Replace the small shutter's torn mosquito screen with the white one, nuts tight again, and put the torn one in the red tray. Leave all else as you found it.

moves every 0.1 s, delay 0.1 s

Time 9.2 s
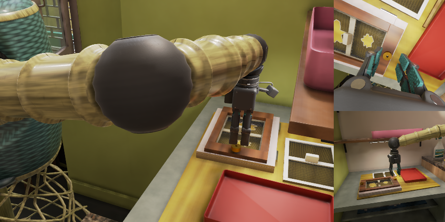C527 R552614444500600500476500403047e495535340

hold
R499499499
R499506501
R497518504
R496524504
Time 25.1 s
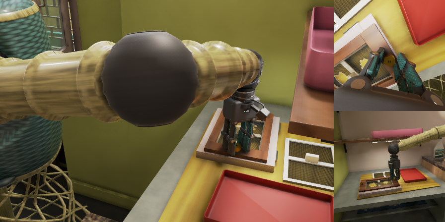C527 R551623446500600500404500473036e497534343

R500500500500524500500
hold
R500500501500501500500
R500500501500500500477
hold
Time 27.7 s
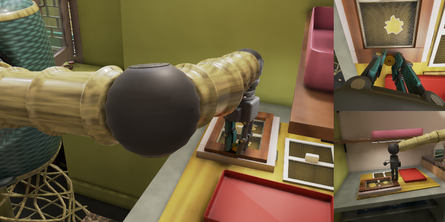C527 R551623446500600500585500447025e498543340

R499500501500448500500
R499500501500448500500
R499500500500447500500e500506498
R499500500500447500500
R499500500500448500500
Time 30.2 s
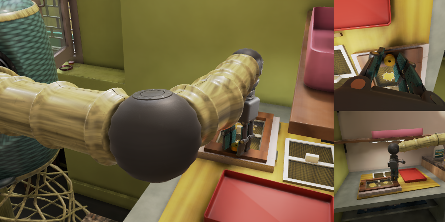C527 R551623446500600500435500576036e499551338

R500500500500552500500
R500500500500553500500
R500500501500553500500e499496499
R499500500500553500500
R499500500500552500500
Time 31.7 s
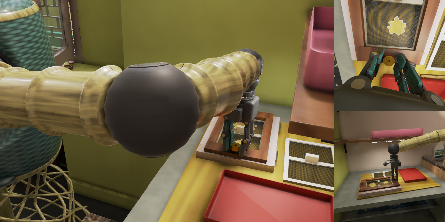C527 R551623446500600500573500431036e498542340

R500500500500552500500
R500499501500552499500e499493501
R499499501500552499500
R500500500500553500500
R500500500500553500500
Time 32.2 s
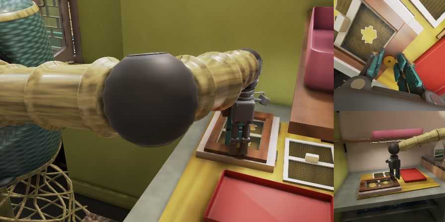C527 R551623446500600500484500401036e497538341

R500499501500552500500e500494502
R499499501500552500500
R500500500500553500500
R500500500500553500500
R500499501500552500500e499494502
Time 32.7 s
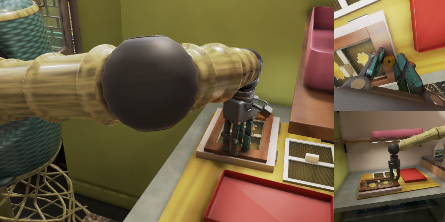C527 R551623446500600500413500450036e497535342

R500499501500549500500
R500500500500530500500
R500499500500511500500
hold
R500500500500500500477
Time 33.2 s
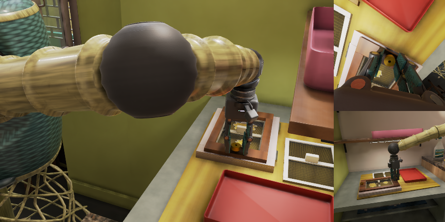C527 R551623446500600500401500514036e497532343

hold
hold
hold
R499500501500496500500
R499500500500478500500
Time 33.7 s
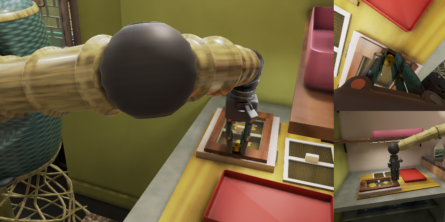C527 R551623446500600500401500514023e497532343

R499500500500458500500
R499500500500449500500e501510496
R499500500500448500500
R499500500500447500500
R499500500500447500500e500510496
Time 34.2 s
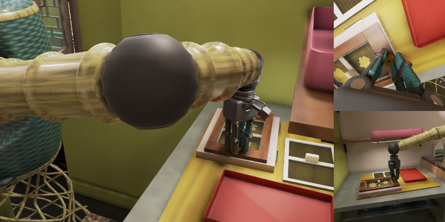C527 R551623446500600500415500447023e497535342

R499500500500447500500
R500500500500447500500
R500500500500447500500e501508498
R500500500500448500500
R500500500500448500500
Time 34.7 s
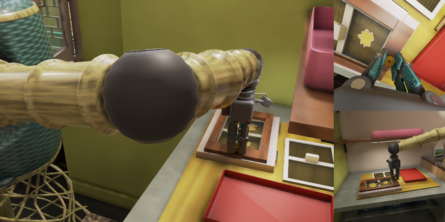C527 R551623446500600500507500400023e498540340

R500500500500448500500e500507497
R500500500500447500500
R500500500500447500500e501509498
R500500500500447500500
R500500500500447500500
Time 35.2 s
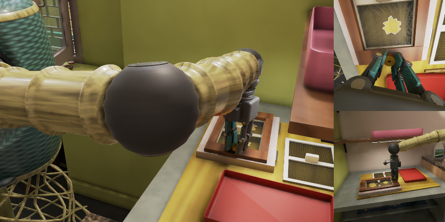C527 R551623446500600500582500442023e498543340

R500500500500448500500e500506498
R500500500500448500500
R500500500500448500500
R500500500499447500500e501507499
R500500500499447500500
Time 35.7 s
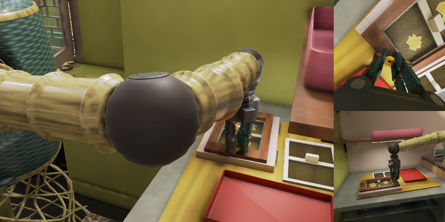C527 R551623446500600501594500535023e498546339

R499500500500447500500
R499500500500448500500
R499500500499448500500e501505500
R500500500500448500500
R500500500500447500500
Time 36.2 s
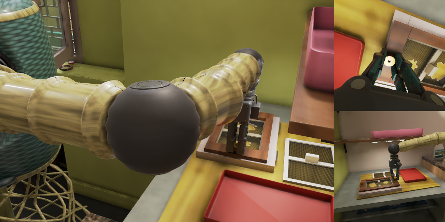C527 R551622446500600500523500597023e498549338

R500500500499447500500e501505500
R499500500499447500500
R499500500500447500500
R499500500500461500500
R499500500500482500500
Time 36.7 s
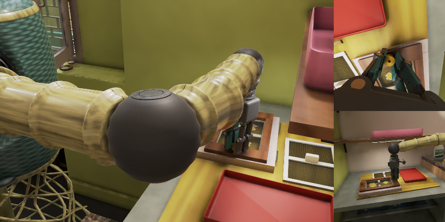C527 R551622446500600500432499573023e498551338

hold
hold
R499500500500500500513
hold
hold
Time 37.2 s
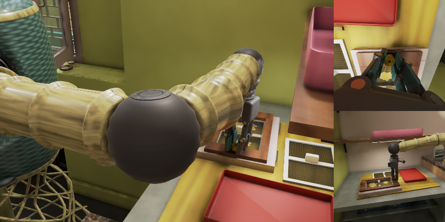C527 R551622446500600500421499561028e498551338

hold
R500500502500505500500e501502501
R500500502500524500500e501501501
R500500501500543500500
R500499500500551500500
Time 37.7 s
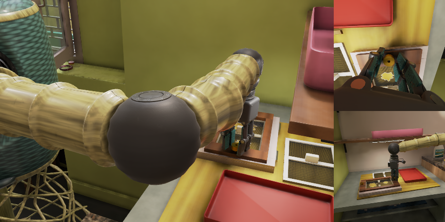C527 R551623446500600500437499578036e498551338

R500499500500552500500e500497501
R500499500500553500500
R500500500500553500500
R500500500500552500500e500497501
R499500501500553500500
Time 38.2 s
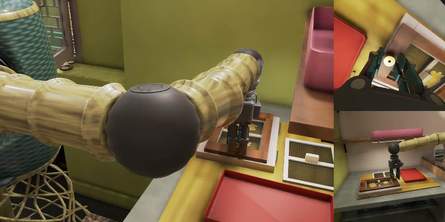C527 R551622446500600500520500598036e498549338

R500500500500553500500
R500499500500552500500
R500499500500552500500e500497501
R499500501500552500500
R500500500500553500500
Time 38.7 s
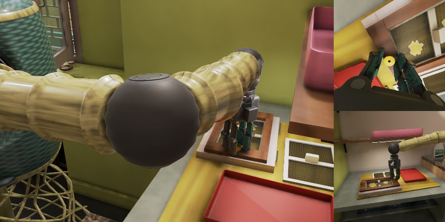C527 R551622446500600500593500538036e498546339

R500499500500553500500
R500499501500553500500e499495500
R500500501500552500500
R500500500500552500500
R499499500500553500500e499496500
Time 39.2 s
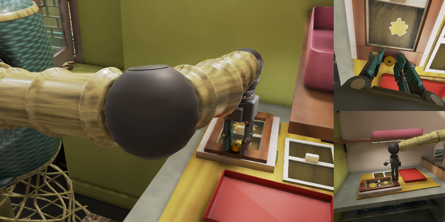C527 R551623446500600500583500444036e498543340

R499499500500553499500
R500500500500552500500
R500500501500552500500
R500500501500553500500
R500499501500553500500e500495502
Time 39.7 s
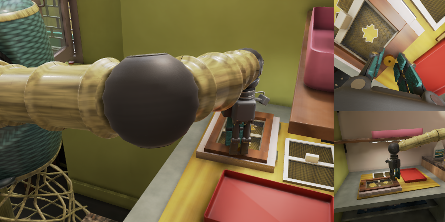C527 R551623446500600500489500401036e497538341

R500499501500548500500
R500500500500528500500
R500500500500509500500
hold
R499500500500500500477
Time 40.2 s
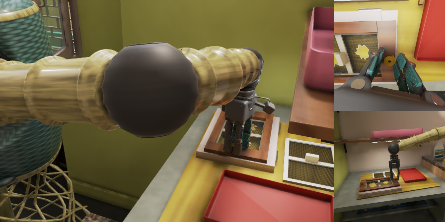C527 R551622446500600500439500421036e497537341

hold
hold
hold
R500500501500495500500
R500500501500476500500
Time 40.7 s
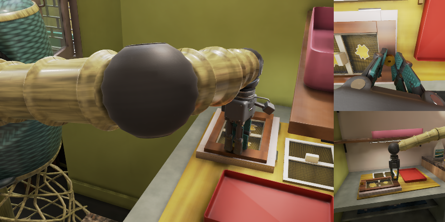C527 R551623446500600500439500421023e497537341

R500500501500458500500
R500500501500450500500e501508498
R500500501500449500500
R500500501500449500500
R500500501500448499500e501508499
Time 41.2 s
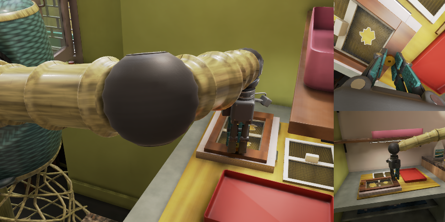C527 R551623446500600500505500400023e498540340

R500500501500448500500
R500500501500449500500
R500500502500449500500e501508498
R500500501500448500500
R500500501500449500500
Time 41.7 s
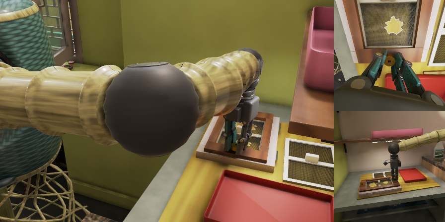C527 R551622446500600500585500447023e498543340

R500500501500449500500
R500500500500448500500e500507498
R500500500500449500500
R500500500500449500500
R500500500500448500500e500506498
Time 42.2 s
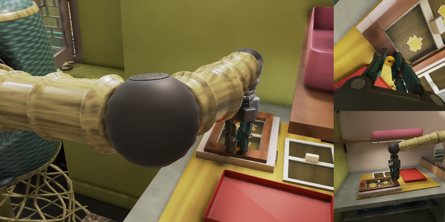C527 R551622446500600500592500539023e498546339

R500500500500448500500
R500500500500449500500
R500500500500449500500e500506498
R500500500500449500500
R500500500500452500500
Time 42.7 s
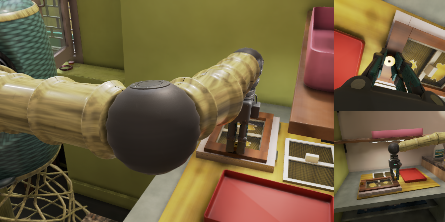C527 R551622446500600500521500598023e498549338

R499499500500463500500e500504499
R500498500499475500500
R500497500499481500500
R500497500500483500500
R500498500500490500500
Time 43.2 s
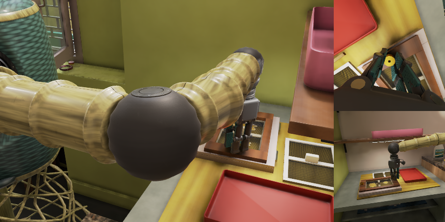C527 R551622446500600500459500591023e498551338

hold
hold
R499495500
R498490500
R494487498500504500500
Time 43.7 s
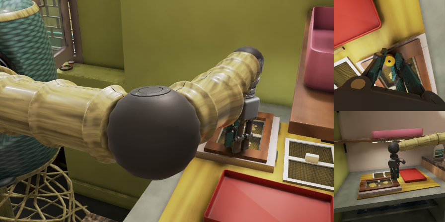C527 R551621446499600500451500587023e498550338

R488488496500511500500
R477492492500521500500e488497485
R466497487500529500500e483499479
R458499484500535500500e479499475
R457501484500536500500
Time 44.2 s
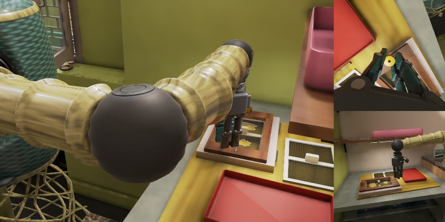C527 R539616441500600500484500599023e491548329

R464510487500531501500
R473519491500523501500
R485528495500513501500
R495531497
R499526500500501500500
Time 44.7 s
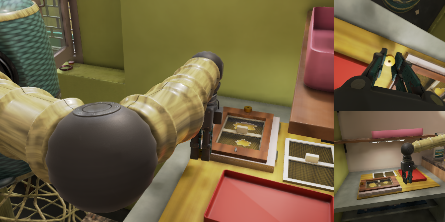C527 R525624436500600500526500597023e485550323

R500518501500500500519
R499508501
R500502500
hold
hold
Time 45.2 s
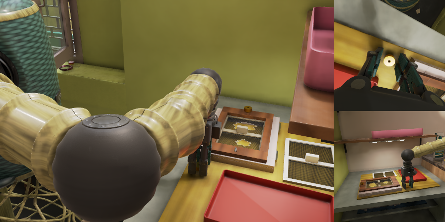C527 R524632436500600500527500596042e486553323

R500500501
hold
hold
hold
R500484501e498498498
R500469500
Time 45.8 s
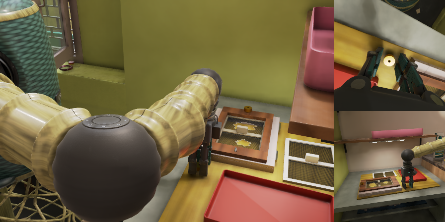C527 R524632436500600500527500596042e486553323

R500463501500501500500
R501466504500504500500
R507477512500512500500
R514488520500522500500
R521496530500533500500e524492529
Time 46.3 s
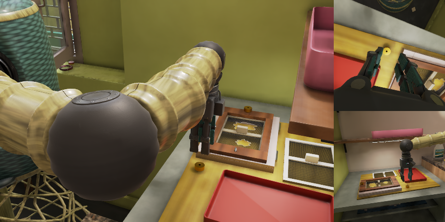C527 R527616439500600500539500592042e486546324

R525498537500540500503e529493537
R526499541500544500500e529492540
R527499542500545500500e528492542
R527500541500545500500
R527500541501545499500
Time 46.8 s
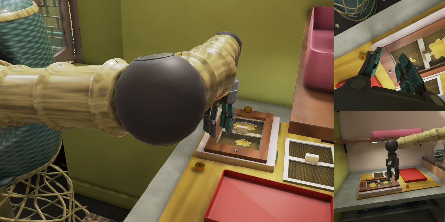C527 R542615461499600500595501531045e503541348

R527501542501545499500
R528500542500546499500
R528501542500546499500e518495545
R528501541500545499500e516497544
R527502540501545499500e514496545
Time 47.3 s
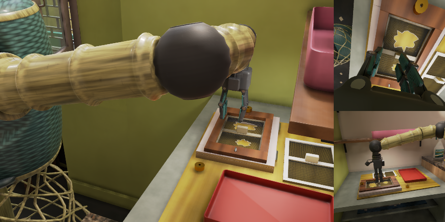C527 R555615481499600500590500457045e512537368

R528502541501546499500e512496546
R527502540500545499500e511498547
R526502538500543499500
R522502532500537499500
R517502524500528499500
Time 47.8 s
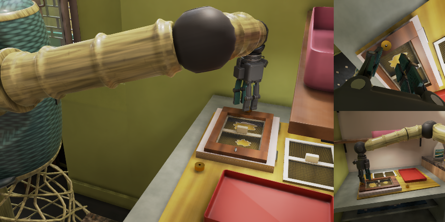C527 R569616503499600499530500404045e518536394

R510501513501515499500
R503500505
hold
hold
hold
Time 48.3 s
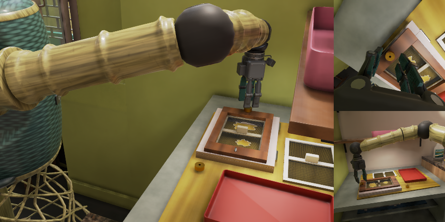C527 R573617508500600500511500401045e519536402

hold
R500500498
R500500498
hold
hold
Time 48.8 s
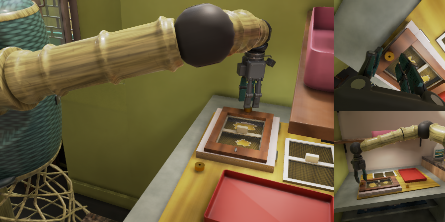C527 R573617507500600500511500401045e519536401

R500508500
R501515500
R501517500
R500513500
R499507500
hold
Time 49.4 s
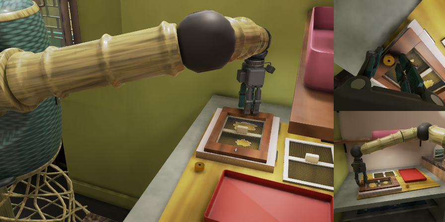C527 R573623507500600500511500401045e520539402

hold
R500499500500501500468
hold
hold
hold
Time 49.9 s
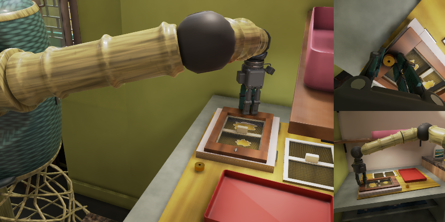C527 R573623507500600500510500401025e520539402

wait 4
R499500501
hold
hold
R499500501500478500500
R499500502500456500500
R500500501500447500500
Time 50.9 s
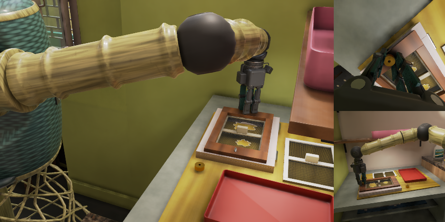C527 R573623507500600500531500405024e520540402

R500500501500447500500
R500500501500447500500
R500500501500447500500
R500500501500446500500e502513497
R500500501500446500500
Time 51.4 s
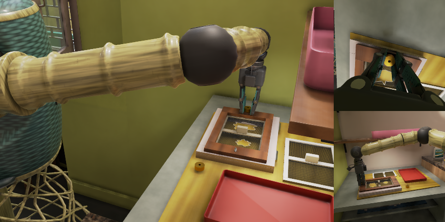C527 R573623507500600500596500473023e521545400

R500500501500447500500
R500500501500447500500
R500500500500447500500
R500500500500447500500
R500500500500447500500
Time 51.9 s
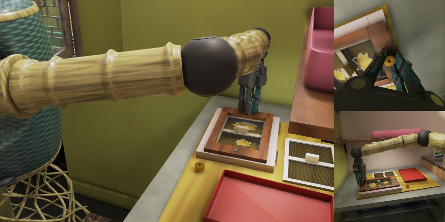C527 R573623507500600500569500573023e522550399

R500500500500447500500
R500500500500447500500
R500500500500447500500e501510498
R500501500500447500500
R500501500500447500500
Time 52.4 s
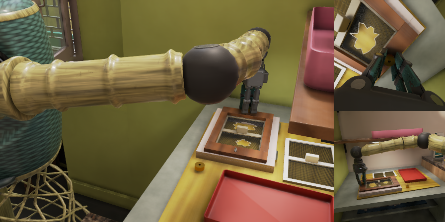C527 R573623507500600500487500599023e522553398

R500501500500447500500
R500501500500451500500
R500501500500469500500
hold
hold
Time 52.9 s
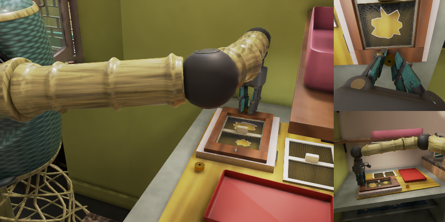C527 R573623507500600500422500562023e523556398

hold
R500501500500500500513
hold
hold
hold
R499499500500512500500
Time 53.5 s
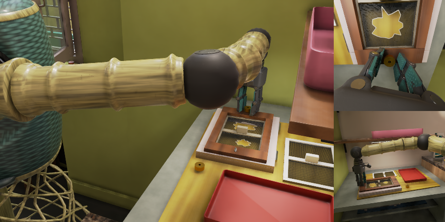C527 R573624507500600500421500562036e523556398

R499499501500533500500
R500499501500547500500
R500499501500552500500e498479505
R500500500500553500500e495462508
R500498500500552500500
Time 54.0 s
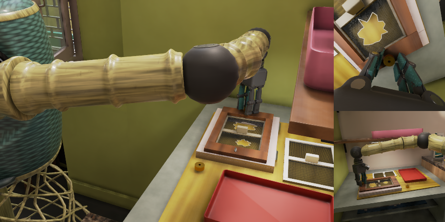C527 R573624508500600500471500596036e522551399

R499498500500552500500
R500501499500553500500
R500500500500553500500
R499499501500552500500e497486505
R500499501500552500500
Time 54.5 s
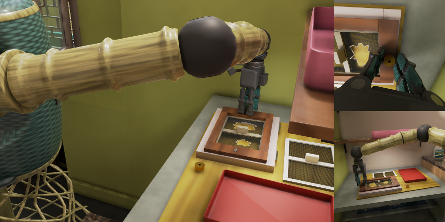C527 R573624507500600500564500577036e520541402

R500500500500552500500
R500499500500552500500
R499499501500553500500
R500499500500553500500
R500499500500552500500
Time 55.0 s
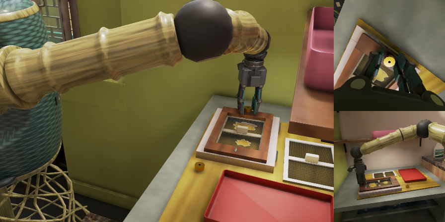C527 R573623507500600500600500490036e519533405

R500500500500552500500
R500500501500552499500
R500500501500552499500e494482510
R500499500500553500500
R499499500500555500500
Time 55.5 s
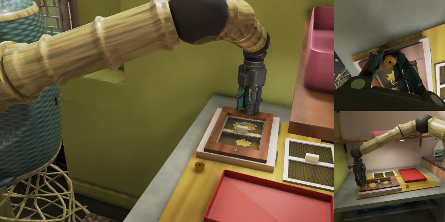C527 R573624507500600500548500412036e516525409

R499499501500553500500
R499499501500549500500
R500499500500547500500e496490507
R500500500500550500500
R500500500500553500500
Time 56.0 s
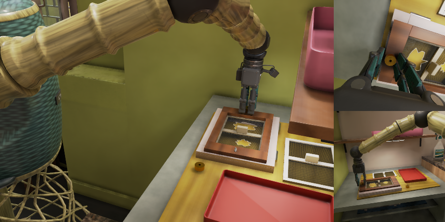C527 R573623507500600500456500410036e513518414

R500499501500555500500
R499499501500555500500
R500499500500555500500e488480521
R499500500500548500500
R500499501500528500500
